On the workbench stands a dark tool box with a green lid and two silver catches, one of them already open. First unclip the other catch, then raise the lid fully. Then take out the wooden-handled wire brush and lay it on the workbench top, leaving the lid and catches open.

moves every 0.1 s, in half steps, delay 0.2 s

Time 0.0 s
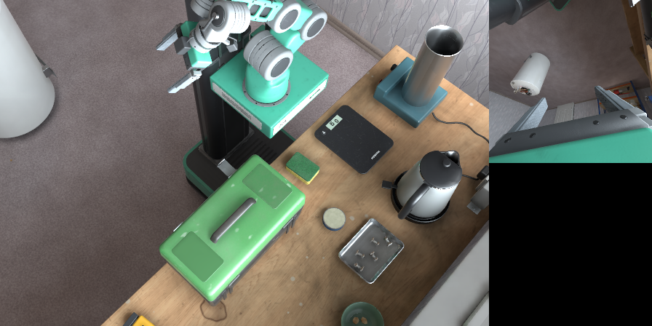C565 R447793453436577502527524407110e523792502

hold
R500494500
R500480500e500482500
R500462500e500464500
R500448500e500450500
R500442500e500444500
R500444500e500446500
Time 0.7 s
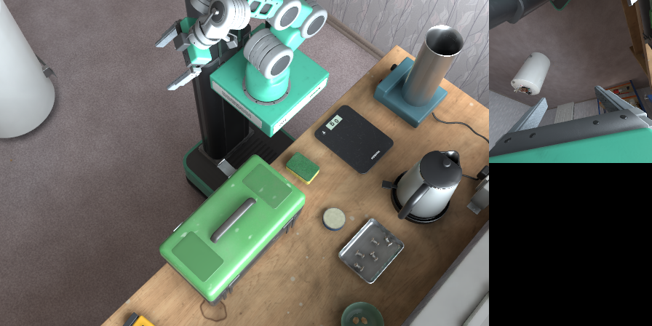C565 R447787453436577502527525407110e523786502

R500456500e500454500
R500476500e502470501
hold
hold
hold
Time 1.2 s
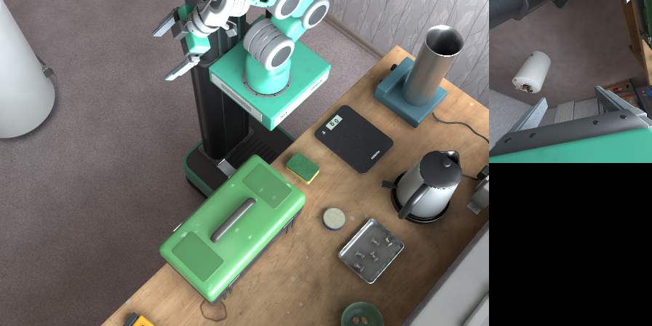C565 R447778453436577502527525407110e523777502

R497512485497500494500
R493528467493502487494
R490548443488504476500
R487562425485506469490
R489572417483508464500
R490576416481508463486
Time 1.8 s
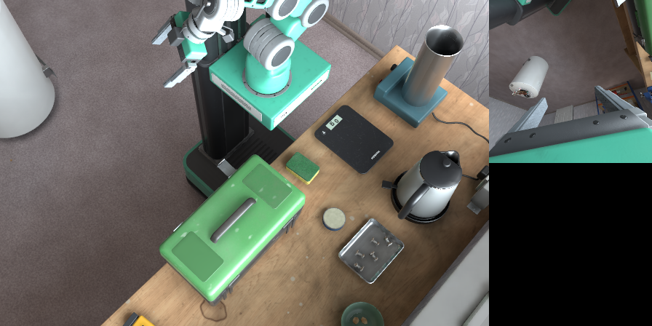C565 R446784446444583499527517405110e518775499

R494576418482510461500
R495576420482512461482
R496576423484514462500
R496574426483516464493
R500572428485518465500
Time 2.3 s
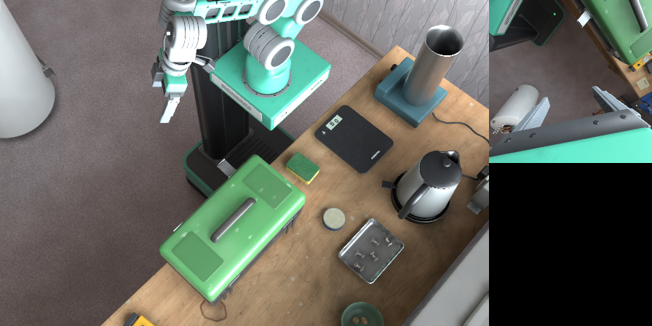C565 R444802427471595491521497402092e510771492

R502572428486518463497
R500572432486520463500
R502572433486520463496
R501570437487522464500
R503568438489522465497
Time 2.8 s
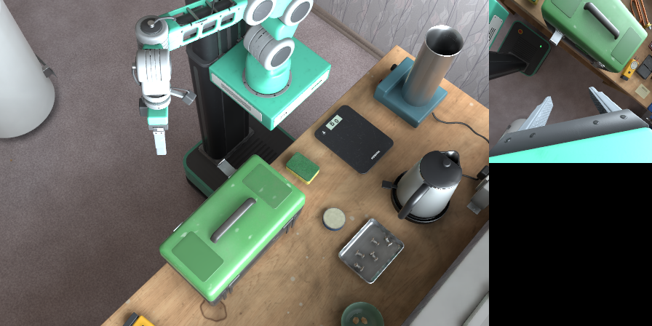C565 R444819411498598483503483402081e500763485

R502570440490524463500
R501568442490524463496
R501570446490524463500
R501568446492524464497
R502568449494524465500
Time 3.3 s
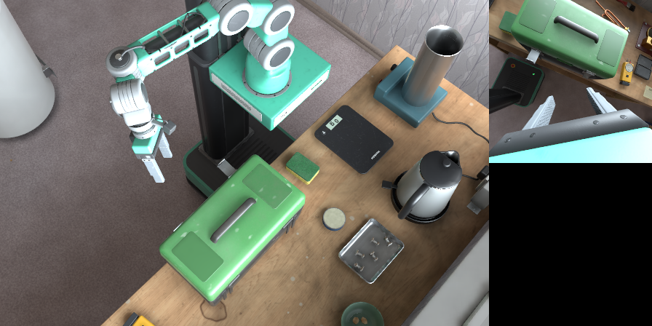C565 R444833398520595474482478404074e487764477

R501568451494526465497
R501568455495526466500
R501566455495526466496
R500568457495526466500
R499570459495528466497
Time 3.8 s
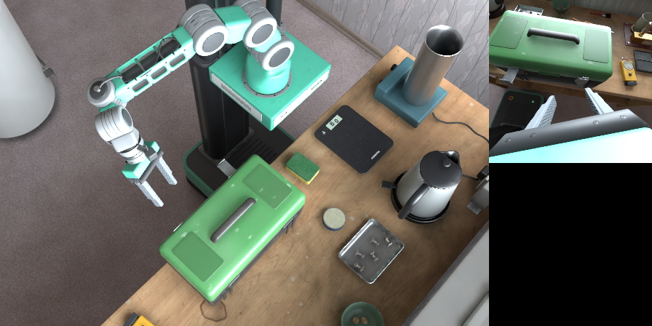C565 R445851386541583463455483412064e470777467

R499566463497528467500
R499560468498526470500
R500550475500520475500
R498536483499514484500
R500518491
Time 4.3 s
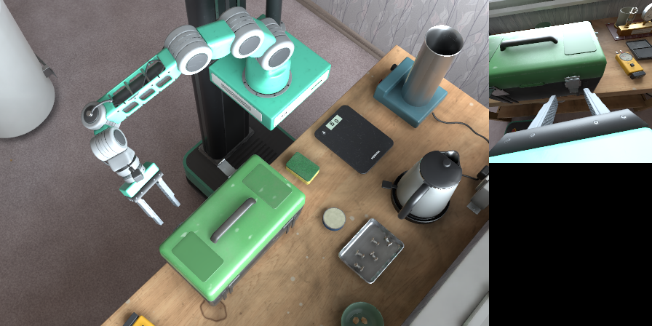C565 R445865377552571453437495423061e462788464

R500506496499504497500
hold
hold
hold
R508510493500500500480
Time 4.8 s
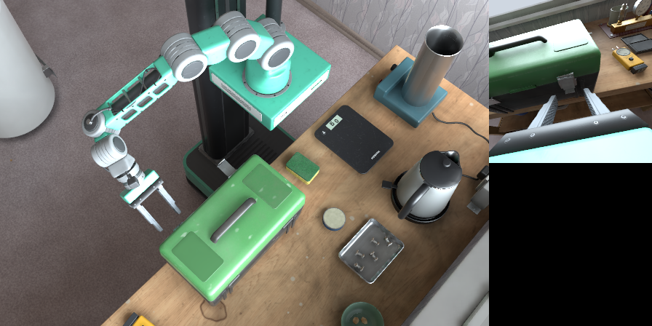C565 R445869375554567449431500427061e459793463

R519522485
R527534478
R527534476
R526532477
R521526482
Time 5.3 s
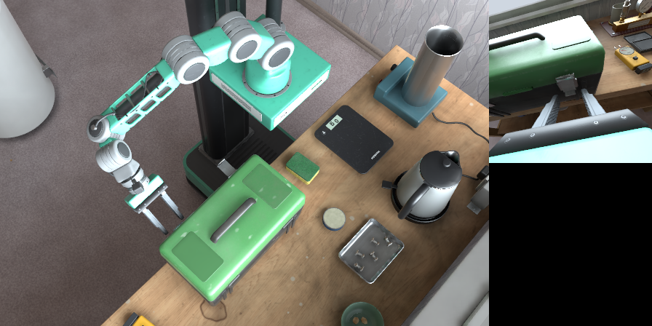C565 R449874372554567449431501427042e461794461

R513516489
hold
hold
R500500500500500500460
hold
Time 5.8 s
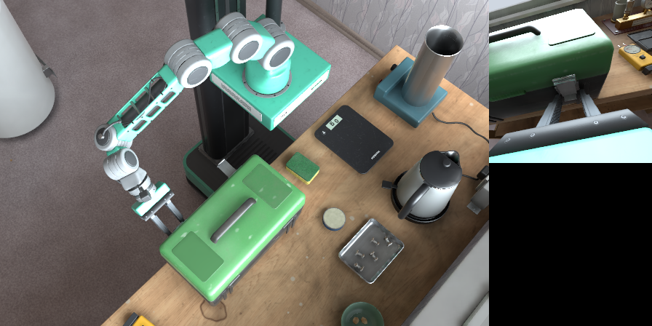C565 R451878369554567449431501427041e462795459

hold
hold
hold
hold
hold
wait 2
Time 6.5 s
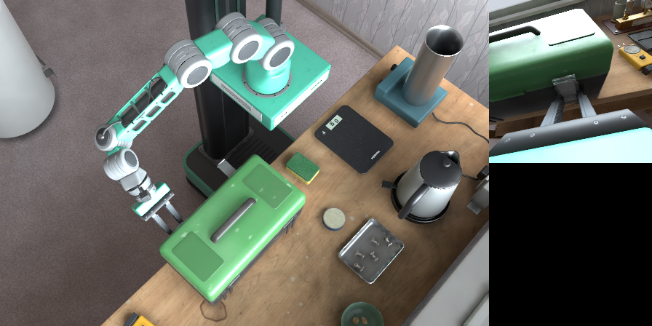C565 R451878369554567449431501427031e462795459

hold
R494498506500500500507
R486498513
R477494522
R473488526
R473480524
R474474523
R478468520
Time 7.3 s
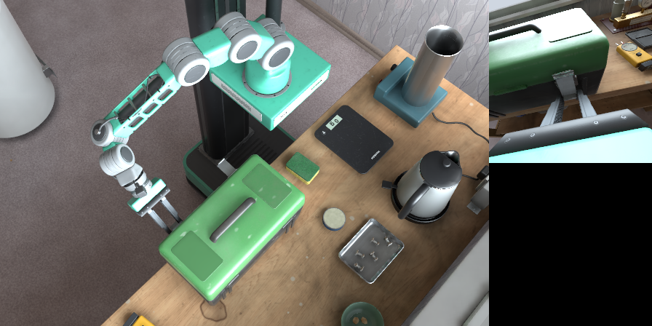C565 R448877373554567449431501428032e461795461

R482464517
R487460511
R492458507
R498460504
R502466501
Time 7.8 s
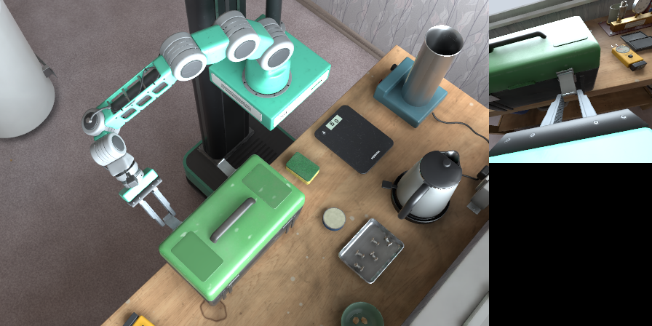C565 R443870377554567449431500427032e459793464

R503478499
hold
hold
hold
R502498501498500499514
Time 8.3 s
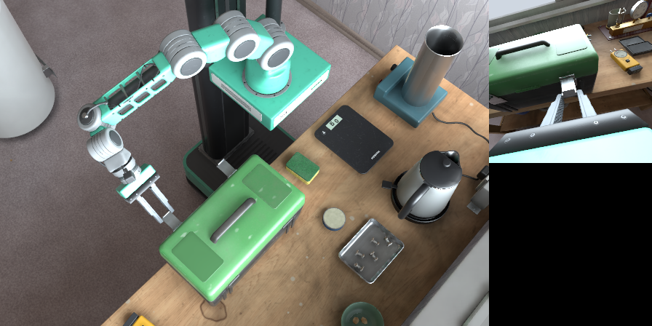C565 R443865377554567449431500427032e459791464

hold
hold
R502498501500500500500
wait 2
R495496504500500500504
R486486513
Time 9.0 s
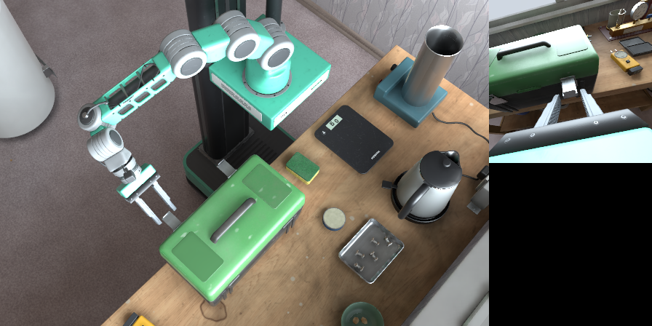C565 R443864377554567449431500427046e459791464

R481478524500500500504
R482474534
R504476548
R534482563
R564490577
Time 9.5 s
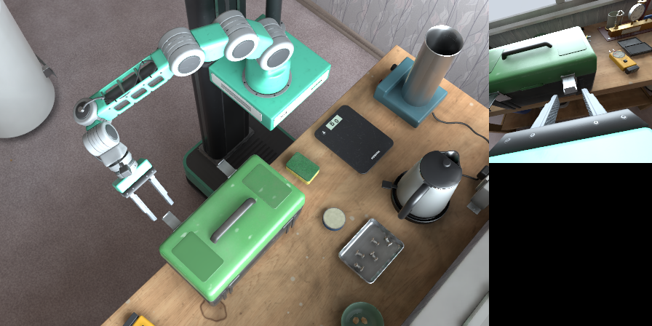C565 R440861380554567449431500427054e458790466

R576494583500498500500
R578494584
R577494581
R580496581
R579498578
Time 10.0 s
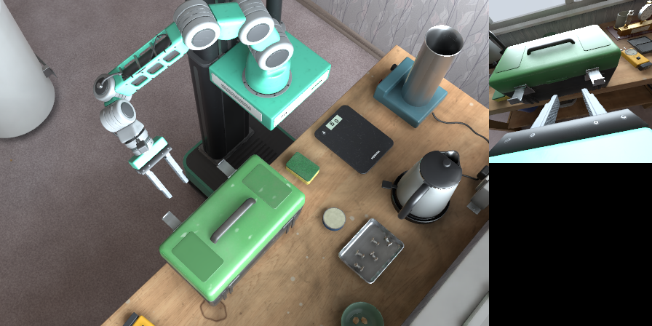C565 R452858397554567449431500427054e470774477

R575500576
R573500572
R563498561
R548498546
R528500528
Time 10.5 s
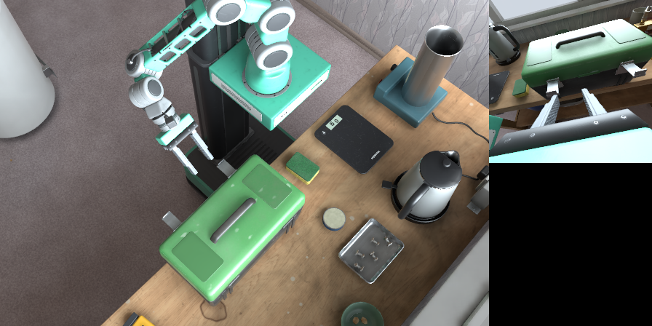C565 R470858415554567449431500427054e487764488

R513500514
hold
hold
hold
hold
